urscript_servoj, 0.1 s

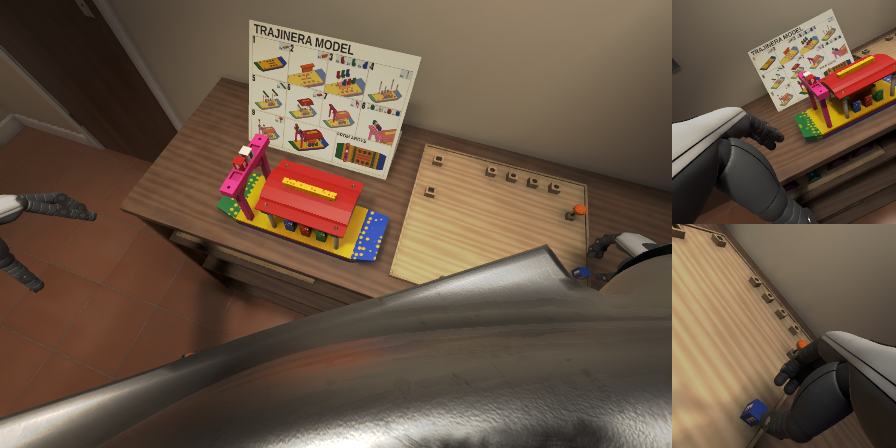R joints -36 17 59 93 63 -53 -38, 123 -614 77, 2 -1 -100, 91 -40 3, 32, tips 15 23 124, 21 70 125, 4 71 125. L joints 2 53 8 113 83 -77 -12, 375 326 263, -16 -25 -96, -84 54 0, 96, tips 15 12 123, 21 -106 124, 4 -106 125. Torso joints 464. Base. Head -17 63. Camera 87 -19 680, 43 -13 -89, -30 -96 0
servoj([-0.6348, 0.2894, 1.0305, 1.6305, 1.1063, -0.9235, -0.6718]) # right
rq_move(169) # right
set_thumb([0.015, 0.023, 0.124]) # right
set_index([0.021, 0.070, 0.125]) # right
set_middle([0.004, 0.071, 0.125]) # right
servoj([0.0272, 0.9326, 0.1456, 1.9643, 1.4459, -1.3503, -0.2012]) # left
rq_move(0) # left
set_thumb([0.015, 0.012, 0.123]) # left
set_index([0.021, -0.106, 0.124]) # left
set_middle([0.004, -0.106, 0.125]) # left
set_torso([0.464])
set_base([0.000, 0.000, 0.0000])
set_head([-0.3005, 1.0991])

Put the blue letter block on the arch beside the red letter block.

servoj([-0.6136, 0.2853, 1.0096, 1.5753, 1.1133, -0.8878, -0.7184]) # right
set_middle([0.004, 0.070, 0.125]) # right
set_head([-0.2985, 1.0964])
